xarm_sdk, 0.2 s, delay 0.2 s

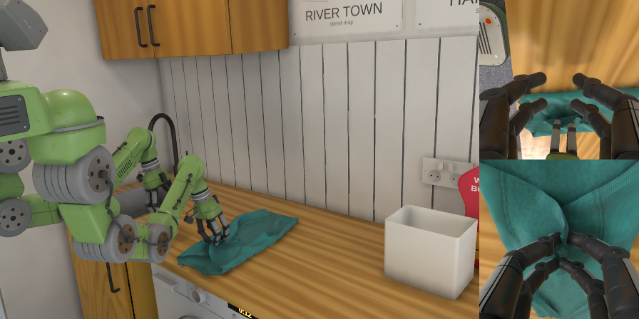R 583 -19 955, 21 -14 -97, -7 99 -16, 0, tips 19 -1 147, 18 15 146, -18 5 148, -18 -5 148. L 535 175 1030, 14 -17 -98, 99 10 12, 30, tips 18 23 146, 18 -23 147, -18 -23 147, -18 23 147. Base. Camera -259 -978 1567, 68 68 -27, 69 -72 -8
right.set_servo_cartesian([582.7, -19.2, 955.1, -170.9, 11.3, -174.0])
right.set_gripper_position(1)
right.move_thumb(18.6, -1.4, 147.0)
right.move_index(18.4, 14.7, 146.4)
right.move_middle(-18.4, 5.1, 147.8)
right.move_ring(-18.4, -5.1, 147.9)
left.set_servo_cartesian([534.8, 175.1, 1029.5, 173.0, 10.7, 94.6])
left.set_gripper_position(202)
left.move_thumb(18.3, 23.0, 146.4)
left.move_index(18.4, -22.9, 146.5)
left.move_middle(-18.4, -22.7, 146.9)
left.move_ring(-18.4, 23.0, 146.8)
base.move(0.0, 0.0, 0.0)

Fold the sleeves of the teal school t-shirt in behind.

right.set_servo_cartesian([582.2, -17.4, 951.2, -170.4, 11.3, -173.9])
right.set_gripper_position(0)
right.move_thumb(18.5, 11.8, 139.9)
right.move_index(18.4, -3.5, 139.1)
right.move_middle(-18.4, -15.2, 136.6)
right.move_ring(-18.4, 15.3, 136.7)
left.set_servo_cartesian([534.7, 175.0, 1029.6, 173.0, 10.7, 94.6])
left.move_index(18.4, -23.0, 146.4)
left.move_middle(-18.4, -22.8, 146.9)
left.move_ring(-18.4, 22.7, 146.8)
base.move(0.2, 0.0, 0.0)
